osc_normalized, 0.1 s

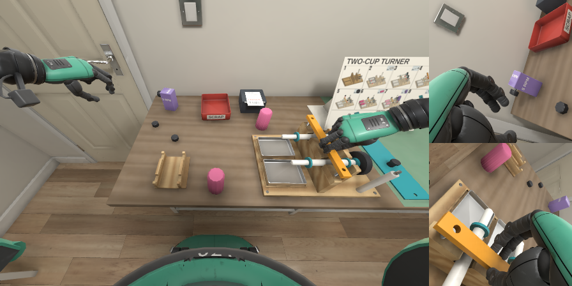R 379 -356 146, 22 2 -97, 0 100 2, 17, tips 15 31 124, 24 63 125, 7 63 126, -10 43 56, -22 42 51. L 520 349 242, 41 7 -91, -68 69 -25, 32, tips 15 -23 124, 23 -70 125, 6 -70 125, -10 -40 66, -22 -39 59. Base. Head 0 46. Camera 123 0 495, 62 0 -78, 0 -100 0

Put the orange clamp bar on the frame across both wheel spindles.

[0.000, -0.001, -0.017, -0.001, -0.006, 0.000, 0.96, 0.000, 0.000, 0.000, 0.000, 0.000, 0.000, 0.000, 0.000, 0.000, 0.000, 0.000, 0.000, 0.000, 0.000, 0.000, 0.000, 0.000, 0.000, 0.000, 0.000, 0.000, 0.33, 0.000, 0.000, 0.000, 0.000, 0.000, 0.000, 0.000, 0.000, 0.000, 0.000, 0.000, 0.000, 0.000, 0.000, 0.000, 0.000, 0.000, 0.000, 0.000, 0.000]
